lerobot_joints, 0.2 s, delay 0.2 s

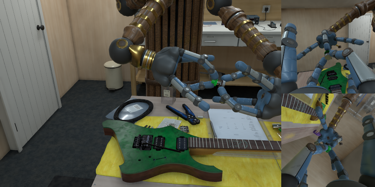R joints -42 111 125 83 125 100 65, 793 160 1227, 6 96 -28, 20 27 94, 9, tips 0 -14 179, 132 0 168, 0 15 179, -131 0 169. L joints 39 60 -58 53 -29 93 -135, 799 203 1215, -12 -97 23, -73 24 64, 17, tips 0 18 178, 128 0 172, 0 -19 178, -128 0 172. Torso joints 383. Camera 1503 80 1532, -88 -17 -45, -17 99 -4
{"right_j1.pos": -41.8, "right_j2.pos": 110.8, "right_j3.pos": 125.5, "right_j4.pos": 82.5, "right_j5.pos": 125.4, "right_j6.pos": 100.4, "right_j7.pos": 65.1, "right_grip.pos": 5, "right_thumb_x.pos": 0.0, "right_thumb_y.pos": -13.7, "right_thumb_z.pos": 178.8, "right_index_x.pos": 132.0, "right_index_y.pos": 0.0, "right_index_z.pos": 168.4, "right_middle_x.pos": -0.2, "right_middle_y.pos": 15.2, "right_middle_z.pos": 178.7, "right_ring_x.pos": -131.3, "right_ring_y.pos": 0.0, "right_ring_z.pos": 168.6, "left_j1.pos": 39.2, "left_j2.pos": 59.9, "left_j3.pos": -57.5, "left_j4.pos": 53.0, "left_j5.pos": -29.4, "left_j6.pos": 92.8, "left_j7.pos": -134.6, "left_grip.pos": 9, "left_thumb_x.pos": 0.0, "left_thumb_y.pos": 17.9, "left_thumb_z.pos": 177.8, "left_index_x.pos": 127.7, "left_index_y.pos": 0.0, "left_index_z.pos": 171.9, "left_middle_x.pos": 0.1, "left_middle_y.pos": -18.6, "left_middle_z.pos": 178.0, "left_ring_x.pos": -127.8, "left_ring_y.pos": 0.0, "left_ring_z.pos": 171.8, "t1.pos": 382.8}

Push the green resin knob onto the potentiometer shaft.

{"right_j1.pos": -42.0, "right_j2.pos": 110.8, "right_j3.pos": 125.5, "right_j4.pos": 82.5, "right_j5.pos": 125.5, "right_j6.pos": 100.1, "right_j7.pos": 65.1, "right_grip.pos": 0, "right_thumb_x.pos": 0.0, "right_thumb_y.pos": -10.9, "right_thumb_z.pos": 177.4, "right_index_x.pos": 131.9, "right_index_y.pos": 0.0, "right_index_z.pos": 168.5, "right_middle_x.pos": -0.3, "right_middle_y.pos": 11.2, "right_middle_z.pos": 176.6, "right_ring_x.pos": -131.4, "right_ring_y.pos": 0.0, "right_ring_z.pos": 168.6, "left_j1.pos": 39.2, "left_j2.pos": 59.9, "left_j3.pos": -57.5, "left_j4.pos": 53.0, "left_j5.pos": -29.4, "left_j6.pos": 92.8, "left_j7.pos": -134.6, "left_grip.pos": 1, "left_thumb_x.pos": 0.0, "left_thumb_y.pos": 7.7, "left_thumb_z.pos": 172.6, "left_index_x.pos": 127.6, "left_index_y.pos": 0.0, "left_index_z.pos": 171.9, "left_middle_x.pos": 0.8, "left_middle_y.pos": -2.6, "left_middle_z.pos": 169.0, "left_ring_x.pos": -127.6, "left_ring_y.pos": 0.0, "left_ring_z.pos": 171.9, "t1.pos": 382.8}
